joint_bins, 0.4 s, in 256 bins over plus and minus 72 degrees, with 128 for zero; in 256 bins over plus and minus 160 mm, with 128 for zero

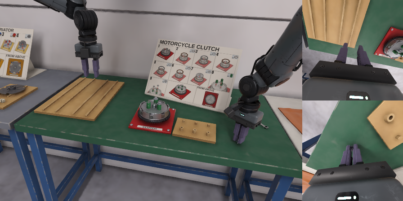R joints -37 33 -11 82 -22 -35 82, 91 -390 25, 0 0 -100, 63 78 0, 10. L joints 7 51 -65 114 -53 -57 -54, 181 212 177, 0 0 -100, 8 -100 0, 32. Torso joints 757. Base. Camera -579 -187 488, 87 17 -46, 20 -98 3

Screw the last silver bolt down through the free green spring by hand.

125 129 129 133 127 126 129 0 128 128 128 128 128 128 128 86 128 128 128 128
